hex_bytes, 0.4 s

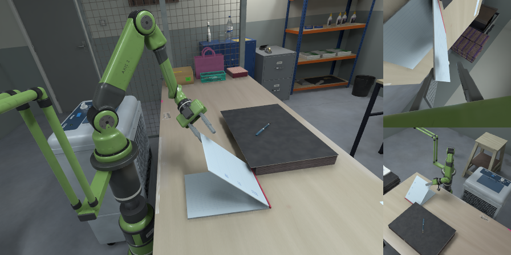R 26 408 623, 50 52 -69, 77 -63 8, 42. Camera 609, -4 50 86, 100 9 0

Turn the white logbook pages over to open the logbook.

7F78418157EB7E4809FFF
